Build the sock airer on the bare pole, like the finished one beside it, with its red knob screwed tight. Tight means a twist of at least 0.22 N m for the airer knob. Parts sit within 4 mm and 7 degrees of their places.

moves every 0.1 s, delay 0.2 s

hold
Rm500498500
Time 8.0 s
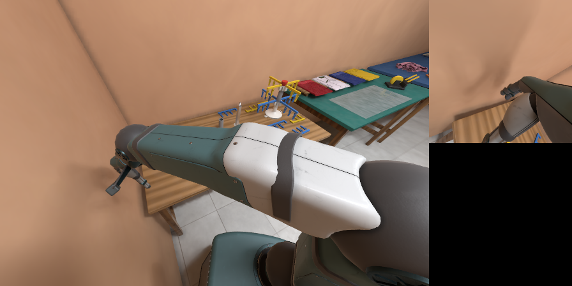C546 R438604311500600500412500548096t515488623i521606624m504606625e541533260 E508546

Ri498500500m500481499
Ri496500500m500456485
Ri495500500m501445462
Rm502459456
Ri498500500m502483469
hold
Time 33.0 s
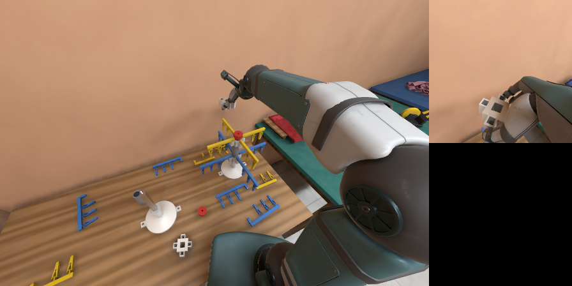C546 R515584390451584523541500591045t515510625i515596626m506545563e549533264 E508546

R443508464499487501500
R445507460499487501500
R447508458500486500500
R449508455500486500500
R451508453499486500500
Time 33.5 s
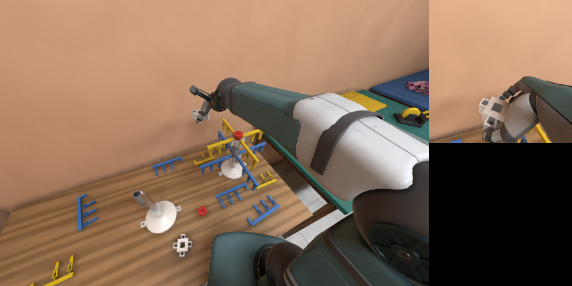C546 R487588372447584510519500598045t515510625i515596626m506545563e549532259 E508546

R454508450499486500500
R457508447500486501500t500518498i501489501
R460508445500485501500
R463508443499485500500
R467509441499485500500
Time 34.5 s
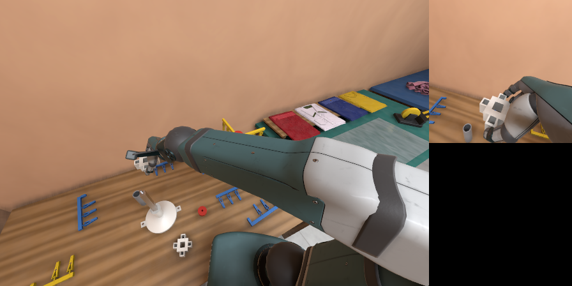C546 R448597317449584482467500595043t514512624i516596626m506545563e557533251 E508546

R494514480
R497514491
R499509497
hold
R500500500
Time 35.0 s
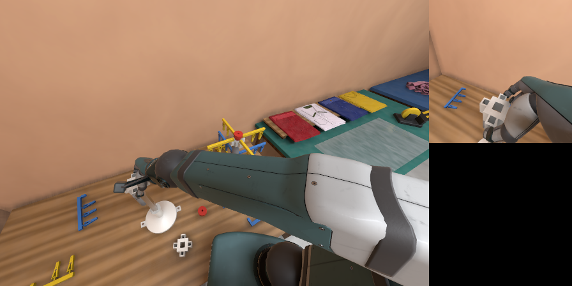C546 R444604303451584476457501590044t515512624i514597626m506545563e558533251 E508546

R500500500
R500501500
R500507499501499500500
R501513498
R501515498
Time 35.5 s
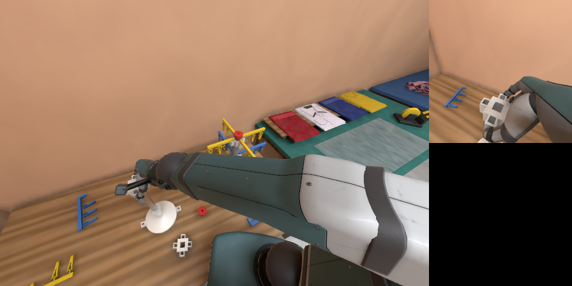C546 R443605303451584476457501590044t515512624i514597626m506545563e558533251 E508546

R500513499
R500510500
R500509500
R500507500
R500507500
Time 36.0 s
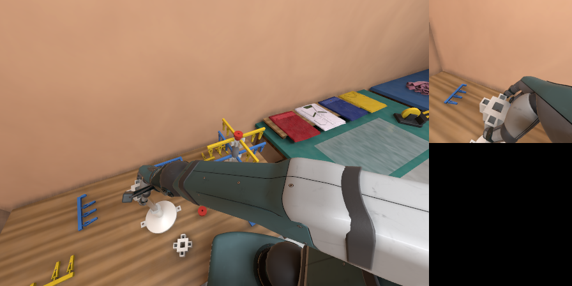C546 R444612302452584476456500590044t515512624i514597626m506545563e555532253 E508546

hold
hold
R501500500
hold
R500501500
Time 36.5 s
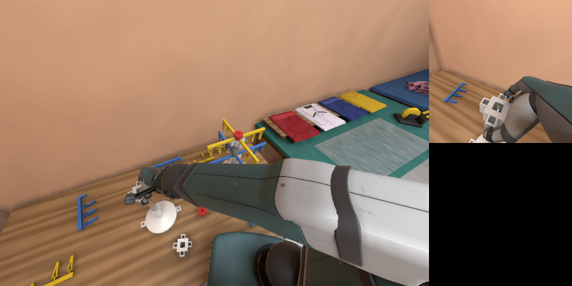C546 R444614302452584476456500590044t515512624i514597626m506545563e554532253 E508546

R500508500
R501516500
R501525500
R501531499
R501534499
R501534500
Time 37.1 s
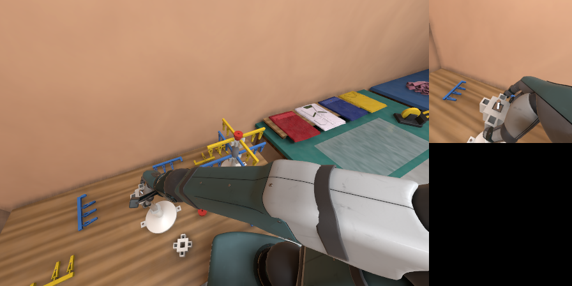C546 R444621303452584476456500590044t515512624i514597626m506545563e551532255 E508546

R501534500
R501534500
R501532500
R501528500
R501521500
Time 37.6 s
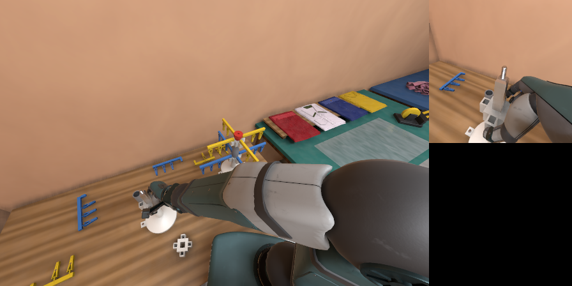C546 R444639302452584476456500590044t515513624i514597626m506545563e539533261 E508546

R501514500
R501509500
R501506500
R501503500
hold
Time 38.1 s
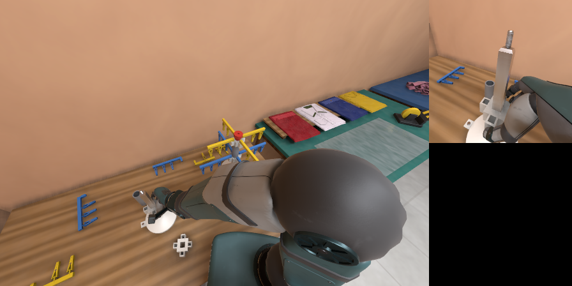C546 R444649302452584476456500590044t515513624i514597626m506545563e531535266 E508546

Rt500514499i501487503
hold
Rt500511499i501489502
Rt500504500i500494501
Rt500500499i499499500
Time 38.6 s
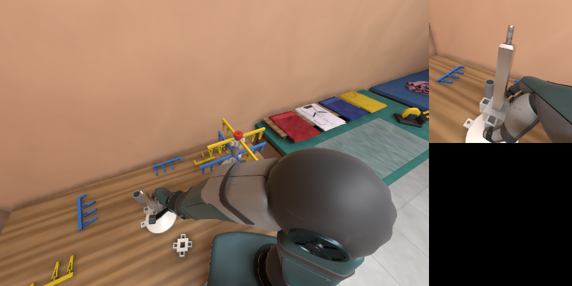C546 R444650303452584476456500590045t515512625i515600626m506545563e530536266 E508546

Rt500498500i500501500
R501501498t500497500i500503499
Rt500485500i500504499m500499505
Rt500487500i500504499m500499506
Rt500491500i501504499m500500506
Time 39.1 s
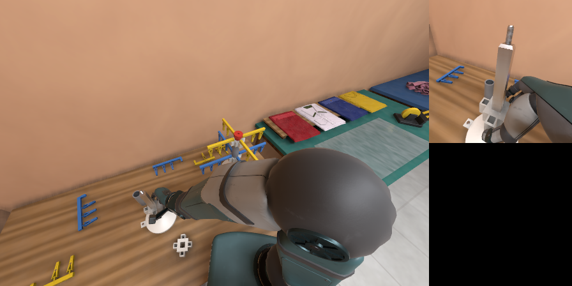C546 R444650303452584476456500590050t515509624i515602625m506545563e530536266 E508546

R500499500i501501500m500500506
Rm500500505
Ri500496501
Ri499494502m500500502
Ri499493501
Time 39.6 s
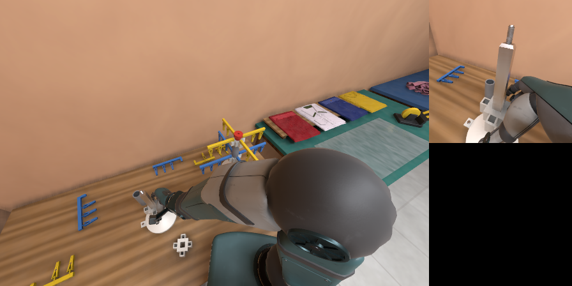C546 R444650302452584476456500590064t515496625i516606624m506544572e530536266 E508546

Ri500494501
Ri500495500
hold
Ri500497500
hold
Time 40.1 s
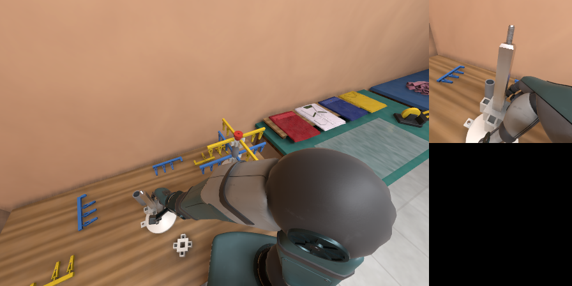C546 R444650302452584476456500590060t515496625i515598625m506544574e530536266 E508546

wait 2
R501499500
R504494502i500498501
R508487504500502500500
R513481507500503500500i500499501
R517480510501503499500
R521487515503502497500
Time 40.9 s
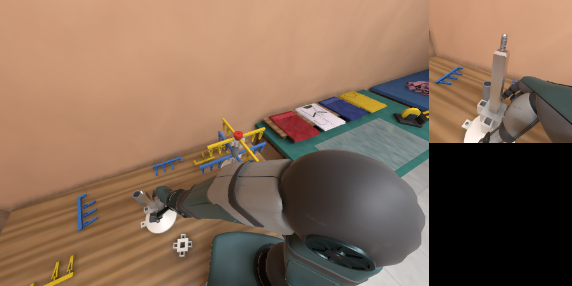C546 R446646303451584477458501591060t515496625i515597626m506544574e533535265 E508546

R523495520504502495500i500501500
R521501520503502494500
R517503516503501495500
R510502509
hold
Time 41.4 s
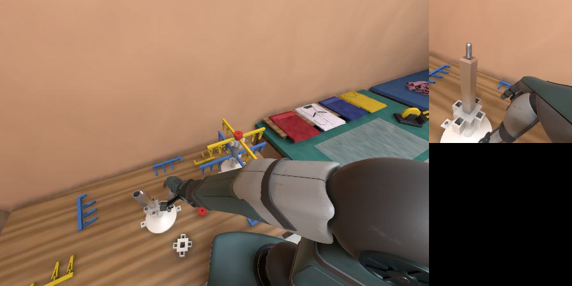C546 R457642312456588483461499592060t515496625i515597626m506544574e542533261 E508546

hold
hold
R493500513501500498500t500511500i500490500
R486501526501500497500
R481503536502500496500t500510499i500492499
R480504542503500495500t500509499i500492499
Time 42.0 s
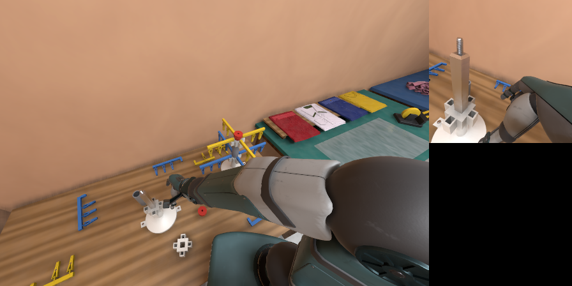C546 R457643316459590484461498592056t515498625i515595626m506544574e541533263 E508546

R480507550503500495500t500510500i500490500
R480510557503500494500t500511500i500488500
R482512559503500494500t500510500i500488500
R486514560503500494500t500509500i500494500
R490517560503500494500t500502500i500495500
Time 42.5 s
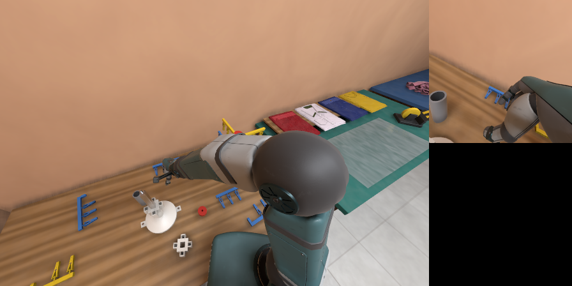C546 R447646339467594487460499592031t515515624i515578626m506544574e526539277 E508546

R493520558503499494500t500502500
R497520553503499495500i500497500
R500519547502500496500t501507499i501492498m500500498
R502516538502500497500t500502499i500497499m500499500
R503514530502499497500t499500500i500502500m500500501
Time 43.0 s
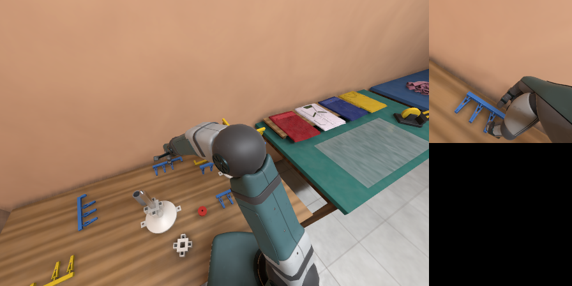C546 R441656369479597491459500591019t515522624i515570626m506544574e514553296 E508546

R503510523t499498501i499504501
R503508516501500499500
R502504509
hold
R501499500500500500500
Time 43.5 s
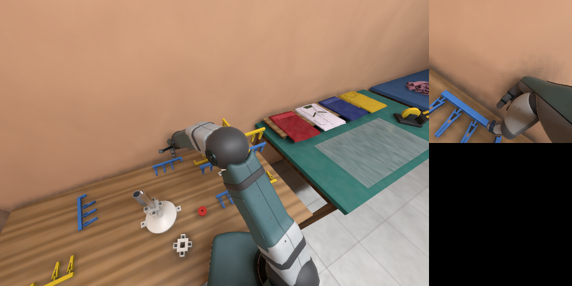C546 R442663384484598493458500591017t515524625i515569625m506544574e511562306 E508546

hold
hold
R500511500
R500521500
R500525500
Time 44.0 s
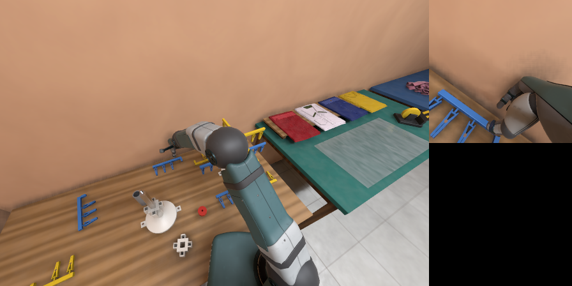C546 R442663385484598493458500591017t515524625i515569625m506544574e511562307 E508546

R500522500
R500518499
R500512500
R500508500
R500506500
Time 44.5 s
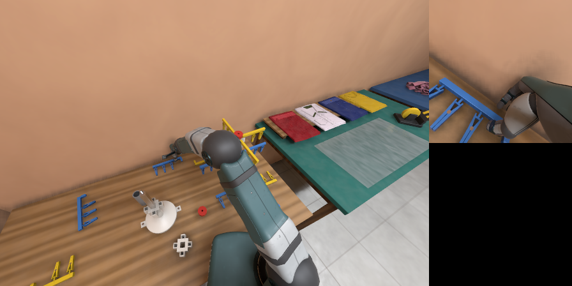C546 R442675385484598493458500591017t515524625i515569625m506544574e508568310 E508546

hold
hold
hold
Rt500507500i500495500
hold
Ri500495500
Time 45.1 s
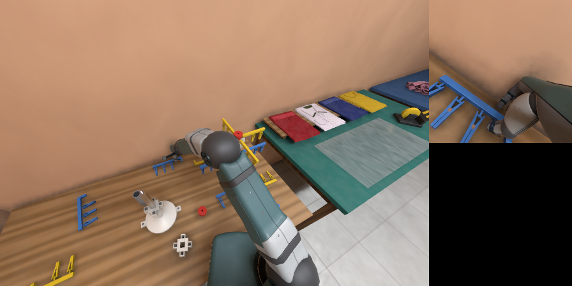C546 R442676385484598493458500591017t515524625i515569625m506544574e507569311 E508546

R500503501t500508499i500495500
Rt500508499i500495500
Rt500508499i500494500
Rt500508499i501494500
Rt500508499i501494500
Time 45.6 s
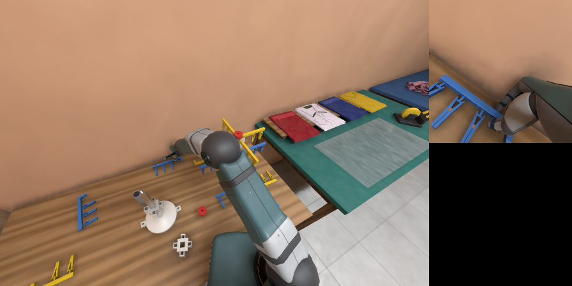C546 R442676385484598492458500591008t515529625i515561626m506544574e507569311 E508546

Rt500504499i500498499
Rt500509497i501493497m500500499
Rt501516495i502487495m500500497
Rt502520493i503483493
Ri503484494m500500497
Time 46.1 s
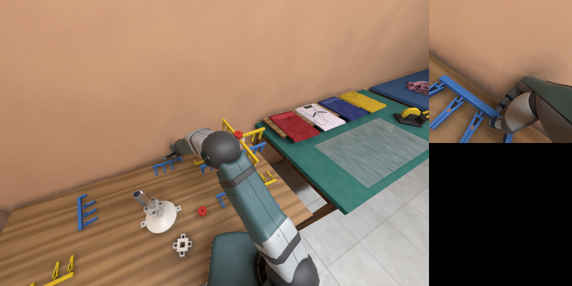C546 R442676385484598492458500591004t515531625i516556625m506544574e507569311 E508546

Rm500500497
Rm500500497
Rm500500497
hold
R500498500m500500497
R500489500
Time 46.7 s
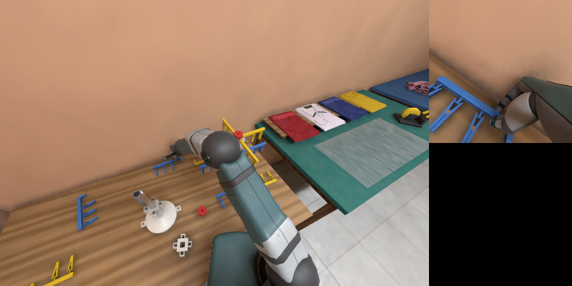C546 R442676385484598493458500591002t515533624i517556625m506544569e507569311 E508546

R502478500t502515495i502486494m500500497
R504468501t501510498i500491497m500500497
R511462503500502500500t501508498i500492497
R521457504500504500500m500501498
R530452503500505500500
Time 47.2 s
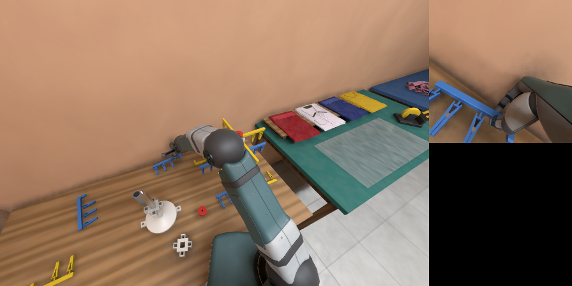C546 R443668385484598493459500591003t515533624i517556625m506544564e510565308 E508546

R536449503500506500500
R538449500499507500500t502511497i502491497
R539451498499507501500t502513496i502489496
R537457496499506500500t502514495i502487495
R533464494499505500500t502516495i502485494
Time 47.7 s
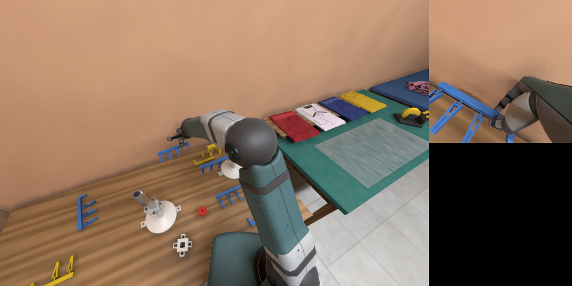C546 R458643387482598494467500595004t515532625i516557625m506545563e523550298 E508546

R527471494500504500500t503517495i503484494
R521478495500503500500t502518494i503483493
R514486497499502500500t502515495i502486494
R506494499t501510497i501490497
Rt501508498i501492498
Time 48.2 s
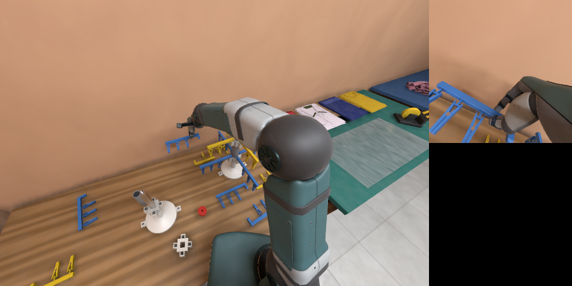C546 R474624384481598496476499597003t515533624i516557625m506545563e533540287 E508546

R500500500500500500500
hold
B499500504
B497500515
R500499500 B493500531
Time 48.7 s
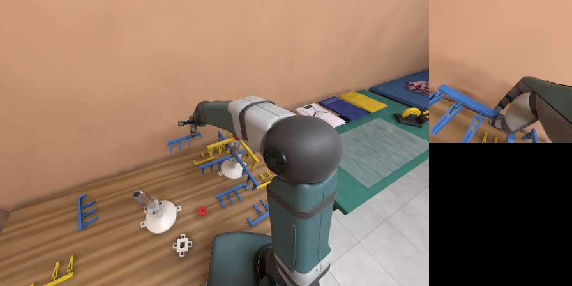C546 R476623383481598496477500597004t515533625i516557626m506545562e534540286 E508546

R499499499 B489500547
B486499559
R499500499 B484499567
B483499570
B484499569
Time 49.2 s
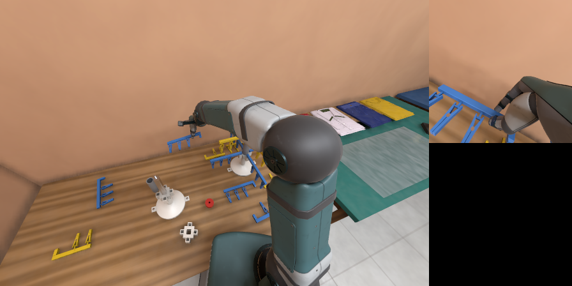C546 R475623383481598495477500597004t515533625i516557626m506545562e534540286 E508546

B485499565
B487499556
B490499544
B493500528
R501500501 B497500512
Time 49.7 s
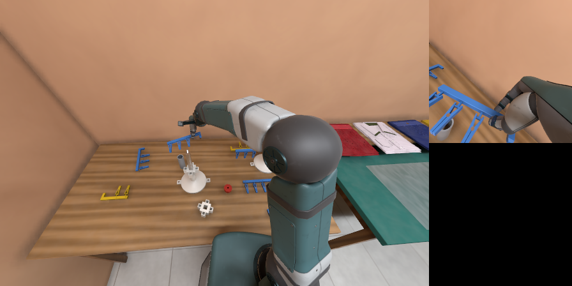C546 R475623383481598496477500597004t515533625i516557626m506545562e534540286 E508546

R502500501
hold
hold
R499499499
hold
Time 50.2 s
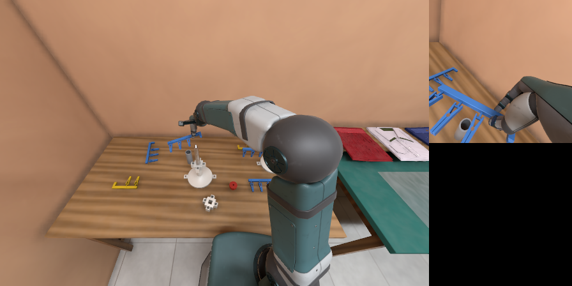C546 R476623384481598496477500597004t515533625i516557626m506545562e534540286 E508546

hold
R488508499500499501500
R475516497500497502500
R465524495500496502500
R460528492500495502500
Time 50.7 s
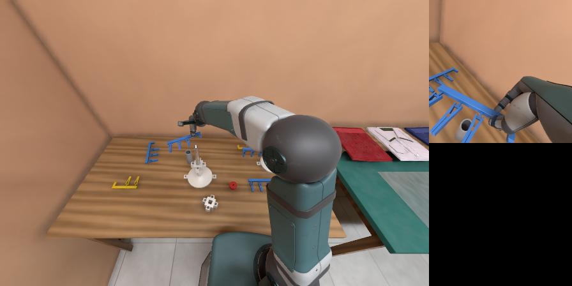C546 R474624384480598496477500597004t515533625i516557626m506545562e533540287 E508546

R454532487500494503500t502510497i502491496
R450535484501494503500t502511497i502489496
R450537481500494504500t502513496i502487495
R453538479500495504500t502515496i502486495
R466542483500499506500t503516495i503485494
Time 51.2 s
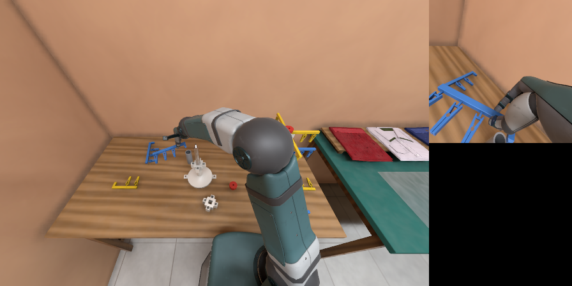C546 R452640378477597494467499594003t515533625i516557625m506545562e523547294 E508546

R481544489500503508500t502518494i503483493
R492541494499504507500
R498535497499503505500t502515495i502485494
R501526499500502503500t502510497i502490496
R501519499t501508498i501492497
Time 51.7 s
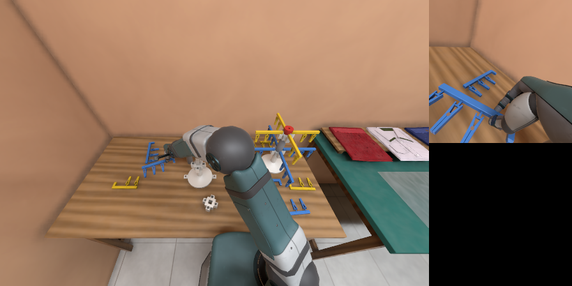C546 R437662371468594493467496594003t516533625i516556625m506545562e511557299 E508546

R500510500
hold
hold
hold
hold
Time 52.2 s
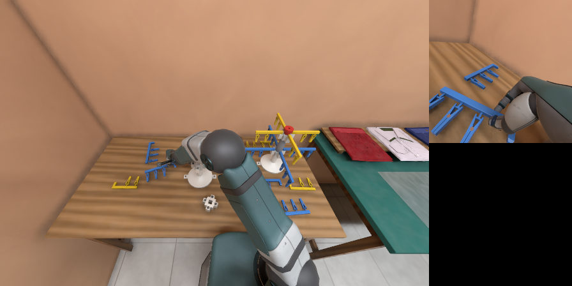C546 R436670371465594494469495595004t516532625i516557625m506545563e508561302 E508546

R501506499497505503500
R502512499494509506500
R501513500495507505500
R500510500498503502500
R500507500
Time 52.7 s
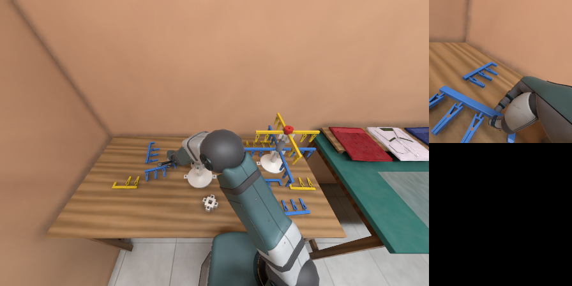C546 R437673371461592492475498597004t515532625i516557625m506545562e508562303 E508546

R500506500
hold
Rt501510497
Rt502512497i502489497
Rt502513496i502488496
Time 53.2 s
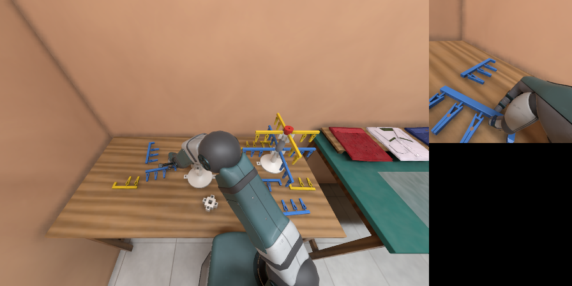C546 R436676371459591491478499598004t516532625i516557625m506545563e506564305 E508546

Rt501511497i501490497
Rt500503499i500497499
Rt500499500i500501500
Rt500496500i500503500
Rt500494500i499505499
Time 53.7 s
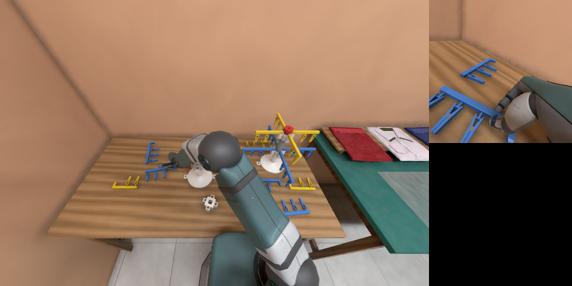C546 R436676371459591491478499598004t516533625i516557626m506545562e506564305 E508546

Rt500489500i499512499m500499505
Rt499488500m500499504
Rt499489500i500506500m500499507
R501501500
Rm500501504
